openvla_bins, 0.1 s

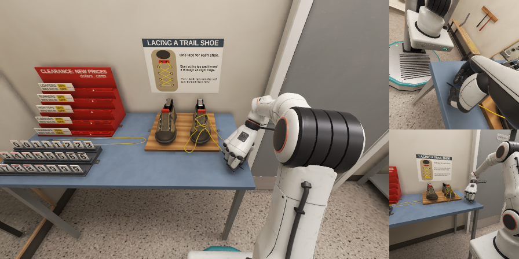R 200 173 725, -1 78 62, -72 42 -55, 3, tips 25 49 154, 25 84 156, 9 62 105, -14 57 94, -30 55 84. Base. Camera 587, 0 -78 -63

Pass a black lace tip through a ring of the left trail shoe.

128 128 128 128 128 128 4 129 130 128 129 126 128 128 128 128 128 128 128 128 128 128 128 128 128
